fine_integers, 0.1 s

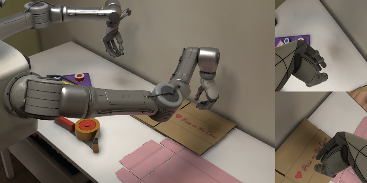R 788 -319 152, 1 57 -82, -1 -82 -57, 11, tips 16 37 135, 25 64 136, 6 64 135, -11 65 131. L 794 164 212, -1 -56 -83, -1 -83 56, 13, tips 16 -36 134, 25 -66 135, 7 -65 135, -11 -66 131. Base. Camera -356 -975 1046, 63 55 -55, 67 -74 1
78827,-31942,15224,-25317,121,-107,1095,1622,3661,13450,2455,6358,13596,642,6393,13523,-1126,6451,13144,79389,16448,21164,25509,-116,-50,1299,1618,-3609,13400,2529,-6550,13511,655,-6506,13477,-1119,-6594,13137,0,0,0

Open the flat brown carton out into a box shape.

78822,-31874,15246,-25340,121,-99,1108,1649,3668,13452,2451,6353,13596,641,6457,13583,-1128,6445,13146,79387,16526,21161,25488,-113,-45,1304,1575,-3598,13401,2531,-6552,13510,654,-6506,13473,-1121,-6625,13144,56,-4562,-168
